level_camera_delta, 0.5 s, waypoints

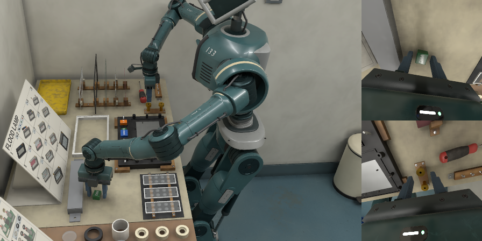R -79 1038 1593, -1 100 0, -12 0 99, 44. L -229 1105 1035, 0 100 0, 100 0 -10, 45. Base. Camera 1124, 4 59 81, 100 -7 0

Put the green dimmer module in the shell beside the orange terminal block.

L500500500500500500468 B500500500
